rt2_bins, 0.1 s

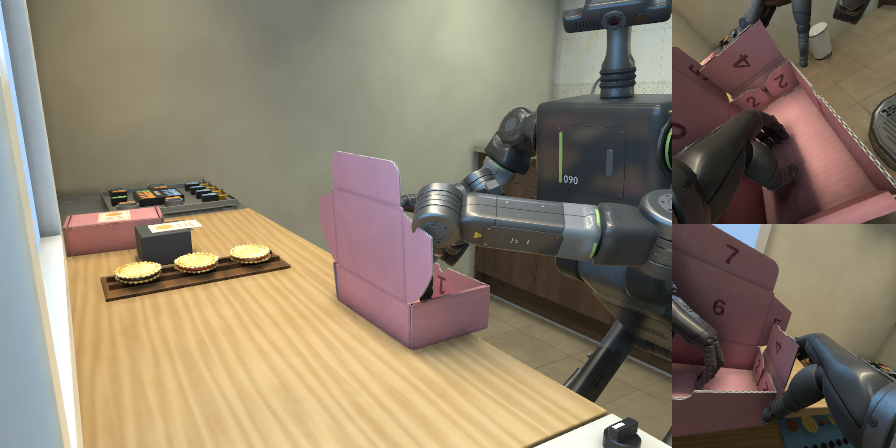R 479 -117 930, 65 8 -75, 72 -39 58, 96, tips 15 -9 124, 22 104 124, 4 102 125, -12 103 121, -28 100 105. L 548 31 857, -10 -1 -99, -2 100 -1, 42, tips 15 -19 123, 21 -77 125, 4 -76 123, -13 -78 121, -28 -80 109. Base. Camera 1045 719 1223, -45 -86 -24, -88 47 -3

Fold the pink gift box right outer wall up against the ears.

0 131 131 128 118 129 137 0 128 128 128 128 128 128 128 128 128 128 128 128 128 128 128 128 128 128 128 128 128 135 128 128 128 128 128 128 128 128 128 128 128 128 128 128 128 128 128 128
